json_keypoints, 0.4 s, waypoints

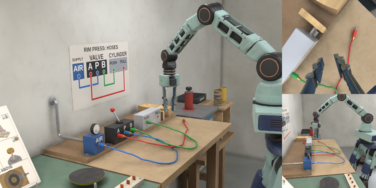R 517 -314 108, 1 -1 -100, -77 -64 0, 34. Base. Camera 155 1370 511, 29 -94 -19, -96 -29 -2
{"arm": {"points": [516.0, -313.2, 227.9, 537.3, -296.9, 107.9, 495.9, -331.6, 108.0]}, "base": [0.0, 0.0, 0.000]}

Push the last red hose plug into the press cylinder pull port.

{"arm": {"points": [457.1, -423.8, 212.4, 483.6, -418.6, 92.4, 431.0, -430.8, 92.4]}, "base": [-0.1, 0.0, 0.000]}
